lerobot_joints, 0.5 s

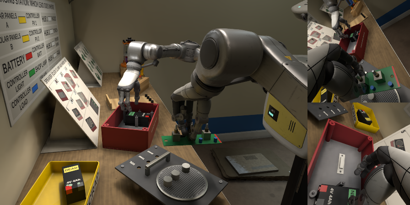R joints 74 68 -60 108 97 -66 2, 643 -219 922, -11 -9 -99, 56 81 -14, 49, tips 13 18 134, 25 81 136, 7 84 135, -11 44 70. L joints 60 73 -26 133 106 -75 5, 491 183 1013, 0 0 -100, -34 94 0, 9, tips 17 -38 133, 26 -65 135, 7 -61 134, -11 -46 60. Torso joints 576. Base. Camera 615 645 1271, -7 -93 -36, -100 6 2
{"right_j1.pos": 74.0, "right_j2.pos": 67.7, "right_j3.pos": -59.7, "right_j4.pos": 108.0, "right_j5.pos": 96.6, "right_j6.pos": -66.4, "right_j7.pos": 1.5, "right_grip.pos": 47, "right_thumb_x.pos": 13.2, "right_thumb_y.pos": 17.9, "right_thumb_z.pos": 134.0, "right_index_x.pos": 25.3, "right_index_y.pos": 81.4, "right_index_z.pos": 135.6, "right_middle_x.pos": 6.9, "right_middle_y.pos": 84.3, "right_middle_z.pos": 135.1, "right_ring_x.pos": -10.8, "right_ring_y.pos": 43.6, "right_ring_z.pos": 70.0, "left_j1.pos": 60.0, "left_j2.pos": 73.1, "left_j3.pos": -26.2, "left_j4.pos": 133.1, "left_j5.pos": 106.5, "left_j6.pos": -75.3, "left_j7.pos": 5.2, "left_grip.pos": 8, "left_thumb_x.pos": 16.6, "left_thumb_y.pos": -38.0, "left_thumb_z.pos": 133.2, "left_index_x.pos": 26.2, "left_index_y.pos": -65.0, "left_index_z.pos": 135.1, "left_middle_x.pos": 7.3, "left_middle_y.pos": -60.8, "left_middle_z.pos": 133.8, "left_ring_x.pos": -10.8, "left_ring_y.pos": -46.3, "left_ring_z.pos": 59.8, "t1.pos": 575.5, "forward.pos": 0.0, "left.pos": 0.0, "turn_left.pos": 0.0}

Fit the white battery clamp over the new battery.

{"right_j1.pos": 72.2, "right_j2.pos": 67.4, "right_j3.pos": -62.2, "right_j4.pos": 117.9, "right_j5.pos": 75.1, "right_j6.pos": -64.0, "right_j7.pos": 34.9, "right_grip.pos": 36, "right_thumb_x.pos": 14.1, "right_thumb_y.pos": 24.8, "right_thumb_z.pos": 133.5, "right_index_x.pos": 25.4, "right_index_y.pos": 76.7, "right_index_z.pos": 135.3, "right_middle_x.pos": 6.5, "right_middle_y.pos": 80.1, "right_middle_z.pos": 135.3, "right_ring_x.pos": -10.8, "right_ring_y.pos": 43.5, "right_ring_z.pos": 71.8, "left_j1.pos": 59.3, "left_j2.pos": 73.1, "left_j3.pos": -26.4, "left_j4.pos": 133.4, "left_j5.pos": 105.8, "left_j6.pos": -74.9, "left_j7.pos": 5.1, "left_grip.pos": 0, "left_thumb_x.pos": 11.6, "left_thumb_y.pos": -55.0, "left_thumb_z.pos": 127.2, "left_index_x.pos": 22.8, "left_index_y.pos": -49.4, "left_index_z.pos": 129.1, "left_middle_x.pos": 7.5, "left_middle_y.pos": -61.2, "left_middle_z.pos": 134.0, "left_ring_x.pos": -10.8, "left_ring_y.pos": -46.2, "left_ring_z.pos": 60.1, "t1.pos": 581.3, "forward.pos": 0.0, "left.pos": 0.0, "turn_left.pos": 0.0}
